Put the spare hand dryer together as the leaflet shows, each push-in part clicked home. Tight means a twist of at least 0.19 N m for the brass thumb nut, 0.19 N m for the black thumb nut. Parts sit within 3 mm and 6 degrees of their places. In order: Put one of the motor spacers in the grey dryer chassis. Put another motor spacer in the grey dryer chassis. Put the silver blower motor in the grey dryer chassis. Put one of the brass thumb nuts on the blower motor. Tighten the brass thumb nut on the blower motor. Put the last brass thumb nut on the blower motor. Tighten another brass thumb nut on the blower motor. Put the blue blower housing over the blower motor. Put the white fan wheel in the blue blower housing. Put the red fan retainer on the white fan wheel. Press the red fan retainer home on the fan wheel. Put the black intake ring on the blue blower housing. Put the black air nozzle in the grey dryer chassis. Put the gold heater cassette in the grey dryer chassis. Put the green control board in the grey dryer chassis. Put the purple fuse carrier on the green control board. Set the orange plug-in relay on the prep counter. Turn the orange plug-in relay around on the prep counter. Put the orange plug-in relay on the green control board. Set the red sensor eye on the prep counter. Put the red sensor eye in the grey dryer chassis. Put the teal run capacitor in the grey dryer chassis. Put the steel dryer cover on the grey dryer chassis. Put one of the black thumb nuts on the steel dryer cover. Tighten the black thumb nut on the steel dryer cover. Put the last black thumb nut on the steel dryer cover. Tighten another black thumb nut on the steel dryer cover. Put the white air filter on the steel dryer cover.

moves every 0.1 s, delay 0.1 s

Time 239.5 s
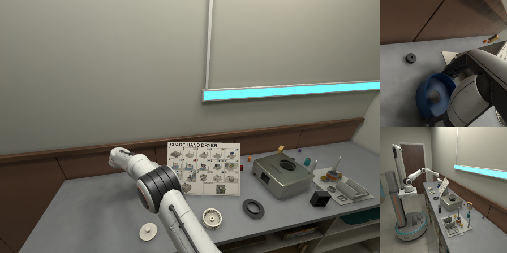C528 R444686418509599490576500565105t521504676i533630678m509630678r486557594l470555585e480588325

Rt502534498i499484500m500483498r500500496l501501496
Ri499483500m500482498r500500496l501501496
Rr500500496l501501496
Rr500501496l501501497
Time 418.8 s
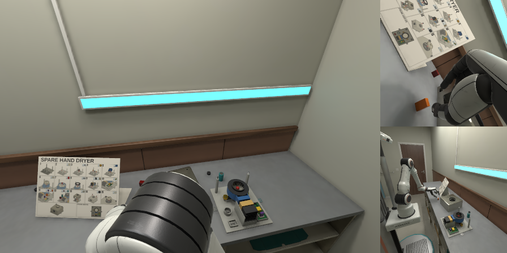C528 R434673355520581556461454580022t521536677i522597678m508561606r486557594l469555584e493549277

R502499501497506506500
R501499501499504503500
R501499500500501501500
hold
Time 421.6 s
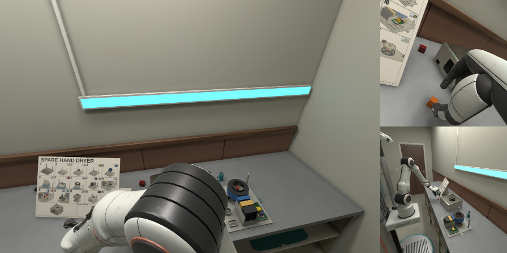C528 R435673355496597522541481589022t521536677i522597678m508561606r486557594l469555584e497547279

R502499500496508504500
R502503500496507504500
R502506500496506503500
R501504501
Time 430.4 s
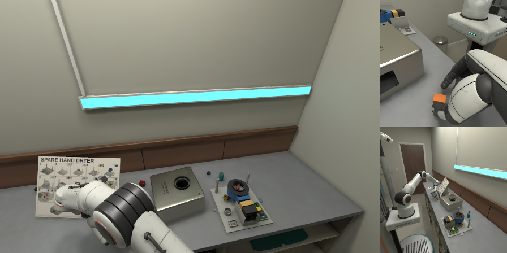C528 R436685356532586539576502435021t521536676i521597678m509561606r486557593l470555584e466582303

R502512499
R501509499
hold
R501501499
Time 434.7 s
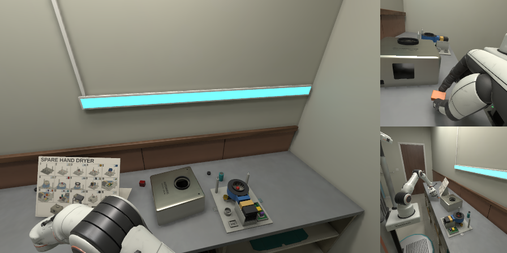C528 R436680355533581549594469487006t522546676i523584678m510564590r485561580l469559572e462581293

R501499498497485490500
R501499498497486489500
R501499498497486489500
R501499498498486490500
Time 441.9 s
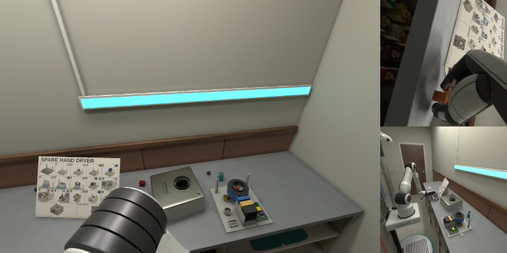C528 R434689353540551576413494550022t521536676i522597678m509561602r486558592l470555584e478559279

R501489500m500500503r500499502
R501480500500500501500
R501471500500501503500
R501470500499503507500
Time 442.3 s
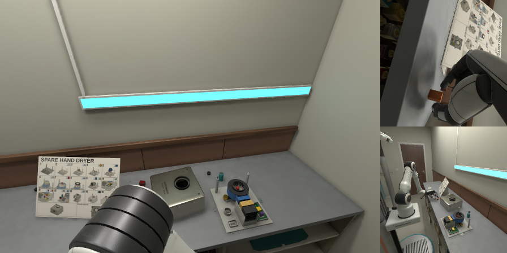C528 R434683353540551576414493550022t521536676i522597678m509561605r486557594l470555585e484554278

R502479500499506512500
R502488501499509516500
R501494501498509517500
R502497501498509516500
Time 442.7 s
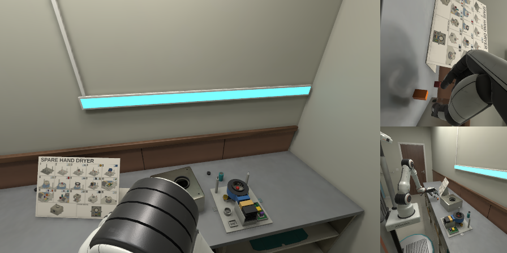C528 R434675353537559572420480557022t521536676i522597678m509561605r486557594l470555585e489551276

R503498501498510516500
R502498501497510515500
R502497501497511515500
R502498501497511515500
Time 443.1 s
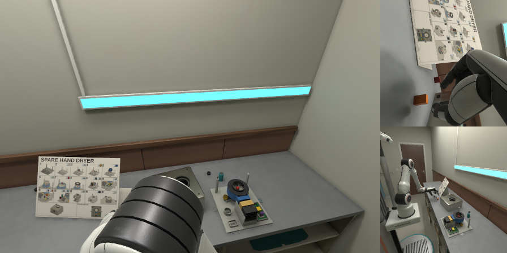C528 R434675353530571564439463570022t521536676i522597678m509561605r486557594l470555585e491550276

R502498501497511515500
R502498501496511514500
R502498501496512513500
R502498501496512513500
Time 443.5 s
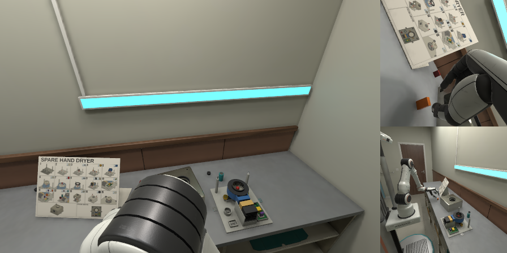C528 R434675353523580556458456580022t521536676i522597678m509561605r486557594l470555585e491550276

R502498501496513513500
R502498502495513513500
R502498501494513512500
R502498501494513512500
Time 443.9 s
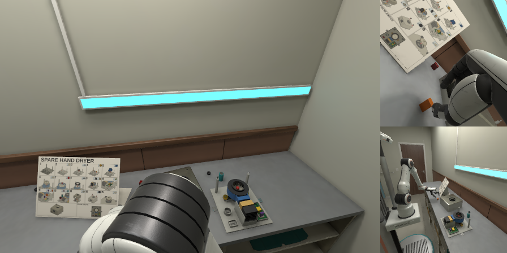C528 R434675353515588545487457589022t521536676i522597678m509561605r486557594l470555585e493549277

R502498501494513511500
R503498502494514511500
R502498502494514511500
R502498501493514510500
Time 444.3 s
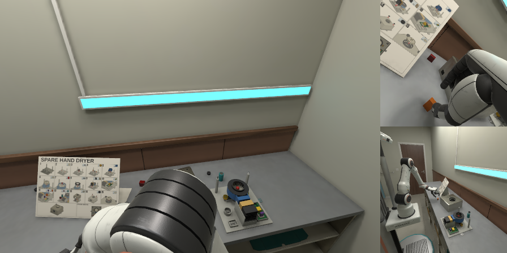C528 R434675353508593535511464593022t521536676i522597678m509561605r486557594l470555585e494548277

R502498501493514509500
R503499502493514509500
R503499501492514509500
R502498501491514508500
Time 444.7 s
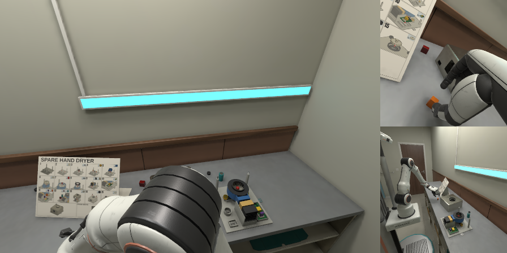C528 R434675353500597525535477591022t521536676i522597678m509561605r486557594l470555585e496548279

R502498502491514508500
R502501502493513507500
R502505501495509504500
R502506500497505502500
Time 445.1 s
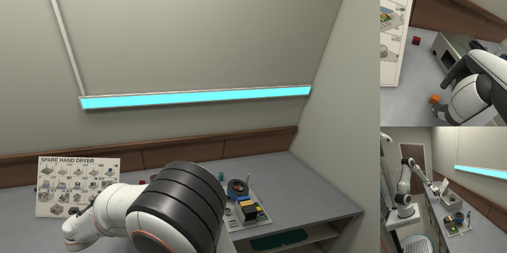C528 R434675353491599513557495582022t521536676i522597678m509561605r486557594l470555585e496548281

hold
hold
hold
hold
R503504504499501500500
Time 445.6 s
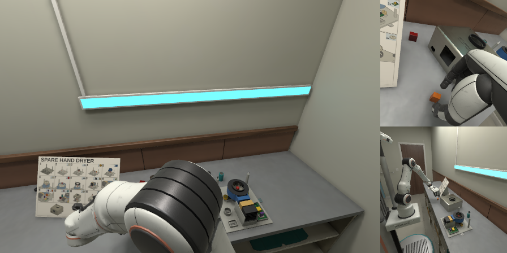C528 R434677353490599511560497580022t521536676i522597678m509561605r486557594l470555585e496548282

R505509508499503500500
R504511507
R502512502
R501510500
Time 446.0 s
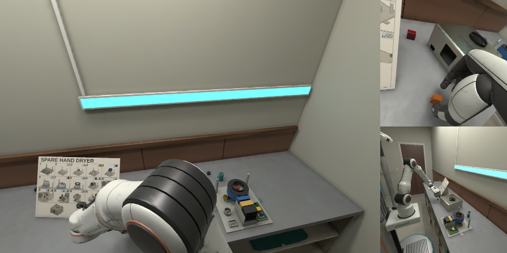C528 R436680356491599510562498579022t521536676i522597678m509561605r486557594l470555585e494550284

R502507499
R502503499
hold
hold
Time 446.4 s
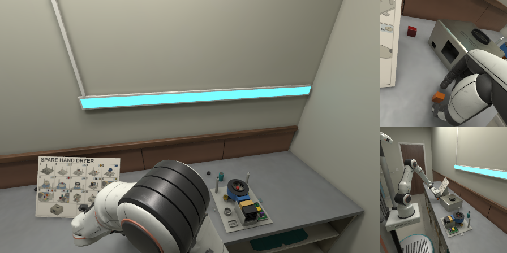C528 R436684356491599510562498579022t521536676i522597678m509561605r486557594l470555585e492551285

R500500500
R500501500
hold
hold
hold
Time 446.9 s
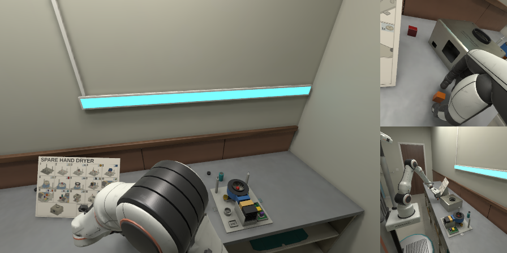C528 R435684356491599510562498579022t521536676i522597678m509561605r486557594l470555585e492551285

Rt500503500i499496500
hold
Rt500503500i500496500
Rt500503501i500495500
hold
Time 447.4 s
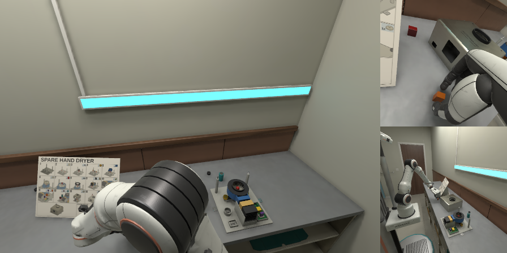C528 R435684356491599510562498579017t521539676i522594678m509561605r486557594l470555585e492551285

Rt500503500i500495500
Rt500505500i500495500
Rt500505500i501495500
Rt500504500i501495500
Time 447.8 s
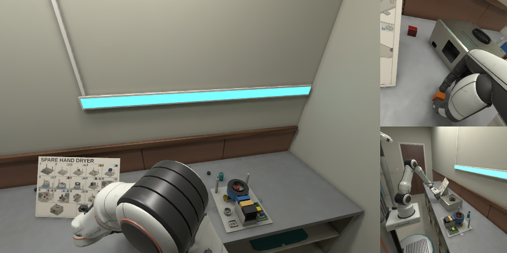C528 R435684356491599510562498579009t522543677i522587678m509561605r486557594l470555585e492551285

Rt499505500i500495500
Rt500505500i500495500
Rt500505500i500495500
Rt500503499i500496499
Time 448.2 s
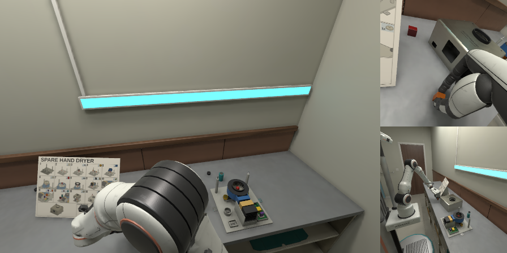C528 R435684356491599510562498579002t521549677i522582679m509561605r486557594l470555585e492551285

Rt501510497i502489496m500500497r500500497l500501497
Rt501516494i503483493m500499495r500500496l501500496
Rt502519493i503482493m500500495r500500496l501501496
Rt502519494m500500495r500500496l501501496
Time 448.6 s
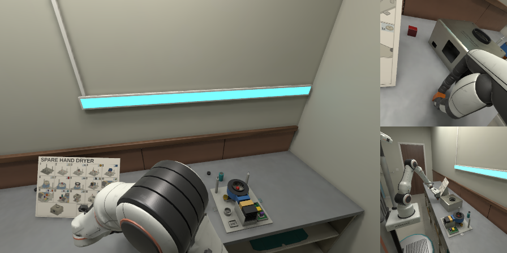C528 R435684356491599510562498579000t522550676i523580678m509561602r486557590l470555582e492551285

Rm500500495r500500496l501501496
Rm500500496r500501496
Rt501519494m500500496r499501496l500501497
Rm500500496r499501496l500501497
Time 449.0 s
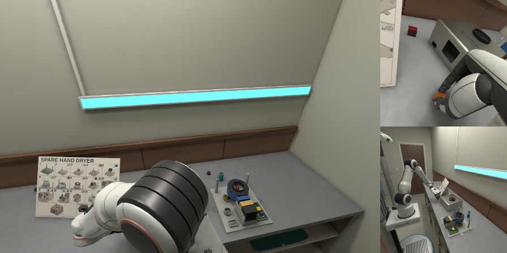C528 R435684356491599510562498579000t522550676i523580678m509562596r487557585l471557577e492551285

R502496500m500500496r499501496l500501497
R502490500m500500496l500501497
R501479500
R502467500m500501497r500502498l500501499
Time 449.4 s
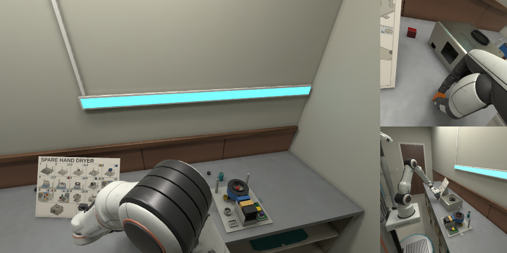C528 R436681356491599510562498579000t521550676i523580678m509562591r486558581l469558573e493550284

R507457501
R514451502500498500500
R524455504500497500500m500501500r499502499
R536462507500495499500
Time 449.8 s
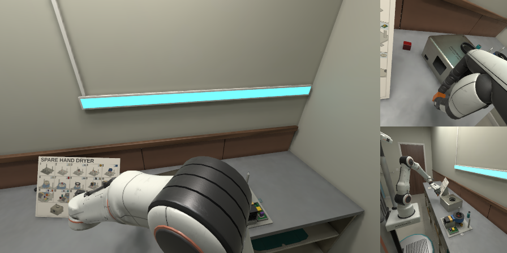C528 R440662357490599510560498580001t521550676i523580678m509563589r486560580l469559572e504545279

R545473509500494499500
R551484510500493500500
R553492510500493500500
R554497510500493499500
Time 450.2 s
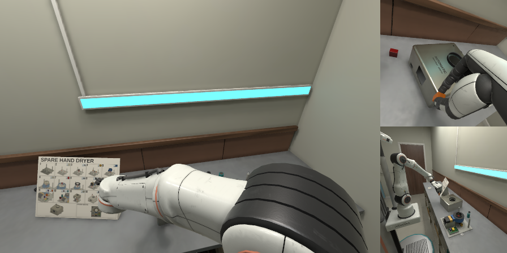C528 R462652361489599508550498586001t521550676i523580678m509564589r485561579l469559572e527539268

R555499510500493499500
R555500510501493499500
R555500510501493499500
R554500510501493499500
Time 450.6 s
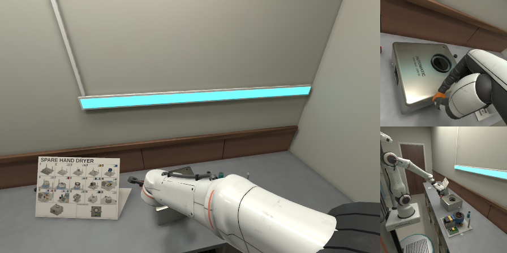C528 R486652366488599507540499592001t521550676i523580678m509564589r485561579l469559572e537540255

R553499511501493499500
R553499510501493499500
R550500509500494499500
R543500509500495499500
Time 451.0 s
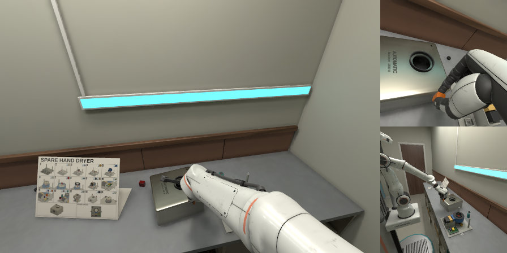C528 R506652370488599506530498595001t521550676i523580678m509564589r485561579l469559572e537541247

R538499508501495499500
R534499507501496499500
R530499506501497499500
R527500505500497499500
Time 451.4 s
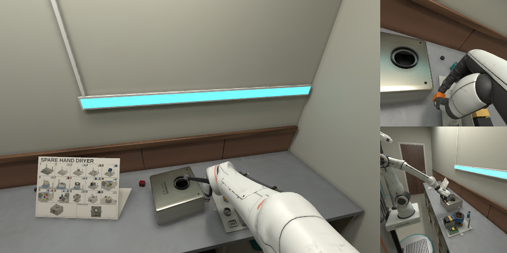C528 R521652373487599505523498597001t521550676i523580678m509564589r485561579l469559572e532542245

R527500505500497499500
R527499505500497500500
R528499505501496500500
R530500505501496499500
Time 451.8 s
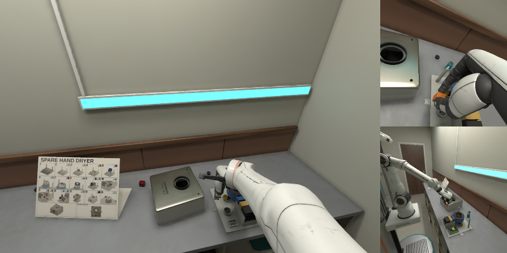C528 R533652375487599504518498598001t521550676i523580678m509564589r485561579l469559572e529541248

R533500506500496499500
R538500507500495499500
R543501508500494499500
R549501510500493499500
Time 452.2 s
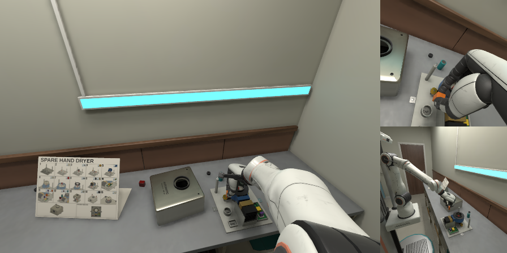C528 R548652378487599504510498599001t521550676i523580678m509564589r485561579l469559572e528540256

R553501511500492500500
R554503510500492500500
R551510509500493499500
R546522508500494499500
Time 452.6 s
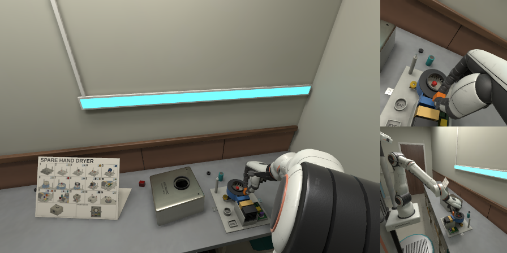C528 R573654383486599502497498600001t521550676i523580678m509564589r485561579l469559572e538540275

R537533507500495500500
R524541504501497500500
R511540501501499499500
R503531499500499499500
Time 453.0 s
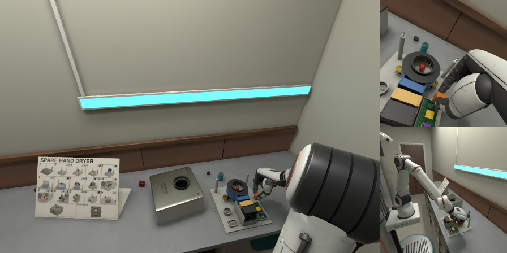C528 R585671385485599501491498600001t521550676i523580678m509564589r485561579l469559572e551545289

R499518499
hold
hold
R499499499
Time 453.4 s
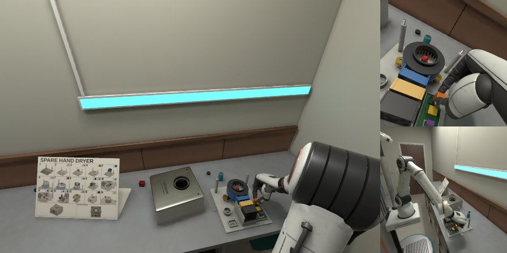C528 R585675385485599500491498600001t521550676i523580678m509564589r485561579l469559572e553547291

hold
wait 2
R498499500
hold
R498500499
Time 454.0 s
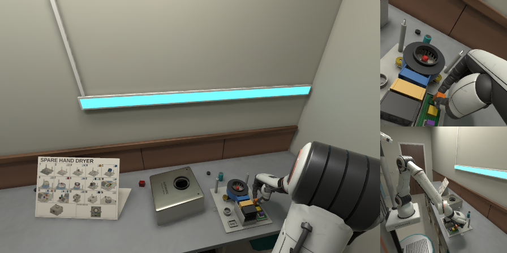C528 R585676385486599501491498600001t521550676i523580678m509564589r485561579l469559572e553547291

R499500499
hold
hold
R499502500500501499500
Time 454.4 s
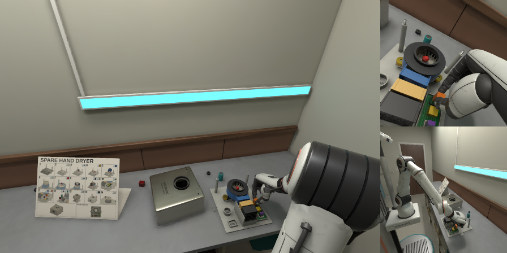C528 R585676385486599501491498600001t521550676i523580678m509564589r485561579l469559572e553547291

R499506500499502498500
R499505500
hold
hold
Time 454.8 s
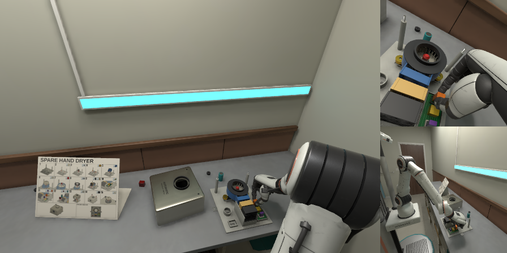C528 R585678385487599500493499600001t521550676i523580678m509564589r485561579l469559572e552547292

R500501499
R500503499500500499500
R500504499
R500504499
R500504499
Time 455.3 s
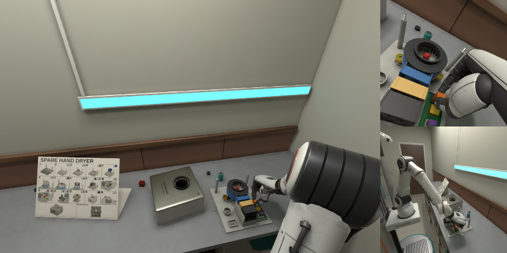C528 R585679385488599500493499600001t521550676i523580678m509564589r485561579l469559572e553547292

hold
hold
R499506499t503530489i505471488m500500501r500500501
R499509499t506545479i509457477l501500501
